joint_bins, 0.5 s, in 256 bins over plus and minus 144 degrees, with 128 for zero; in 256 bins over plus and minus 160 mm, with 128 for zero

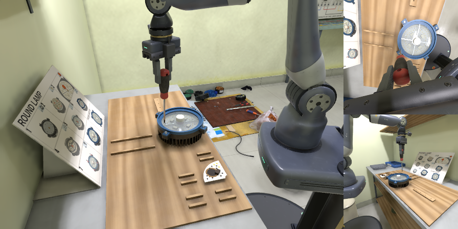R joints -5 26 70 0 84 -134, 523 39 270, 0 0 -100, -66 -75 0, 31. Torso joints 501. Camera 384 696 545, 15 -84 -52, -99 -16 -2

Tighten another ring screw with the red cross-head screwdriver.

126 127 131 128 126 101 50 128
